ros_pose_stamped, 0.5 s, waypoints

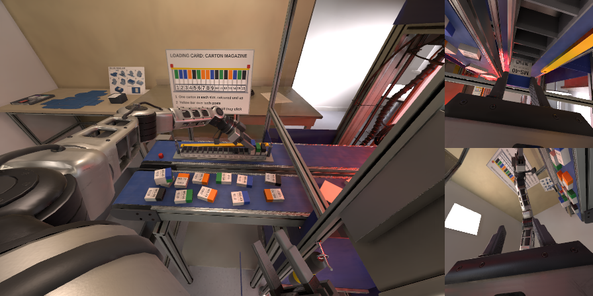R 252 43 1055, 47 84 26, -24 40 -88, 57. L 622 263 976, 42 -64 -64, 84 55 0, 43. Base. Head 36 38. Camera 110 51 1373, 64 46 -61, 59 -81 0
right_pose: {position: {x: 0.2523, y: 0.0434, z: 1.0547}, orientation: {x: -0.546, y: 0.272, z: -0.035, w: 0.792}}
right_gripper: {position: 0.0570}
left_pose: {position: {x: 0.6217, y: 0.2628, z: 0.9758}, orientation: {x: 0.431, y: 0.797, z: -0.202, w: 0.371}}
left_gripper: {position: 0.0431}
base: {forward: 0.0000, left: 0.0000, turn_left: 0.000}
head: {pan: 0.628, tilt: 0.662}

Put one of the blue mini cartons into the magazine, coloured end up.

right_pose: {position: {x: 0.2523, y: 0.0438, z: 1.0549}, orientation: {x: -0.545, y: 0.273, z: -0.035, w: 0.792}}
left_pose: {position: {x: 0.6217, y: 0.2630, z: 0.9579}, orientation: {x: 0.431, y: 0.799, z: -0.201, w: 0.367}}
left_gripper: {position: 0.0384}
base: {forward: -0.0006, left: 0.0001, turn_left: 0.000}
head: {pan: 0.611, tilt: 0.662}
